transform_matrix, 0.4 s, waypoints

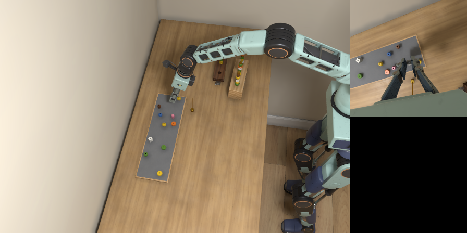R 725 -31 69, 28 -1 -96, -7 -100 -1, 17. Base. Camera 483 1000 1468, 13 -55 -83, -98 -18 -3
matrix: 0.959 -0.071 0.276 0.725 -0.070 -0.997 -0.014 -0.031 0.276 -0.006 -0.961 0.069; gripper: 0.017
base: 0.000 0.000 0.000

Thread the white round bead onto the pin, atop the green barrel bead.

matrix: 0.942 -0.209 0.262 0.675 -0.203 -0.978 -0.050 -0.108 0.267 -0.006 -0.964 0.097; gripper: 0.015
